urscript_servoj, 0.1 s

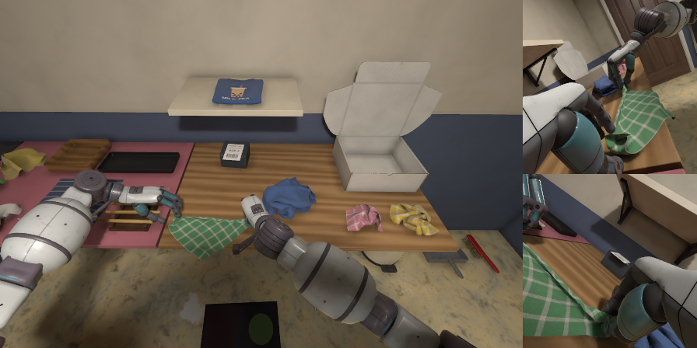R joints 38 24 -52 106 -10 -55 49, 674 40 814, 39 9 -92, 88 26 40, 0, tips 20 48 154, 31 62 155, 5 61 154. L joints 41 41 -19 73 103 -78 -78, 676 331 823, 1 -38 -92, -26 89 -37, 40, tips 21 -28 153, 30 -88 155, 6 -88 154. Torso joints 525. Base. Head 0 43. Camera 164 0 1505, 73 0 -68, 0 -100 0
servoj([0.6642, 0.4212, -0.9119, 1.8571, -0.1817, -0.9555, 0.8534]) # right
rq_move(255) # right
set_thumb([0.020, 0.048, 0.154]) # right
set_index([0.031, 0.062, 0.155]) # right
set_middle([0.005, 0.061, 0.154]) # right
servoj([0.7127, 0.7170, -0.3328, 1.2694, 1.7988, -1.3637, -1.3534]) # left
rq_move(169) # left
set_thumb([0.021, -0.028, 0.153]) # left
set_index([0.030, -0.088, 0.155]) # left
set_middle([0.006, -0.088, 0.154]) # left
set_torso([0.525])
set_base([0.000, 0.000, 0.0000])
set_head([-0.0008, 0.7521])

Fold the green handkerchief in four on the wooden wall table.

set_thumb([0.022, 0.064, 0.148]) # right
set_index([0.029, 0.051, 0.150]) # right
set_middle([0.007, 0.056, 0.152]) # right
servoj([0.7134, 0.7214, -0.3302, 1.2801, 1.8003, -1.3658, -1.3429]) # left
rq_move(168) # left
set_index([0.030, -0.089, 0.155]) # left
set_head([-0.0031, 0.7521])
